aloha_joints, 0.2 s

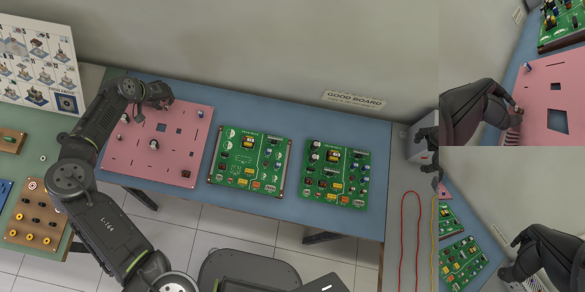R joints 153 59 -122 121 103 -69 44, 439 -199 356, 0 0 -100, 97 26 0, 29, tips 13 10 104, 12 68 105, 6 37 63, -8 34 56, -18 32 50. L joints 85 64 -105 67 129 -47 -61, 567 410 37, 0 0 -100, -70 72 0, 10, tips 12 -23 105, 13 -55 105, 6 -36 62, -8 -34 55, -18 -33 50. Torso joints 669. Base. Camera 152 145 1009, 31 7 -95, 22 -98 0
[1.487, 1.112, -1.840, 1.176, 2.260, -0.828, -1.063, 0.12, 0.012, -0.023, 0.105, 0.013, -0.055, 0.105, 0.006, -0.036, 0.062, -0.008, -0.034, 0.055, -0.018, -0.033, 0.050, 2.675, 1.030, -2.124, 2.117, 1.792, -1.201, 0.768, 0.37, 0.013, 0.010, 0.104, 0.012, 0.068, 0.105, 0.006, 0.037, 0.063, -0.008, 0.034, 0.056, -0.018, 0.032, 0.050, 0.669, 0.000, 0.000, 0.000]

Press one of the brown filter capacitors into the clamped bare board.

[1.472, 1.109, -1.837, 1.172, 2.264, -0.818, -1.072, 0.02, 0.012, -0.029, 0.105, 0.013, -0.051, 0.105, 0.006, -0.036, 0.062, -0.008, -0.034, 0.055, -0.018, -0.033, 0.050, 2.675, 1.030, -2.124, 2.117, 1.792, -1.201, 0.768, 0.37, 0.013, 0.010, 0.104, 0.012, 0.068, 0.105, 0.006, 0.037, 0.062, -0.008, 0.034, 0.055, -0.018, 0.033, 0.050, 0.669, 0.000, 0.000, 0.000]
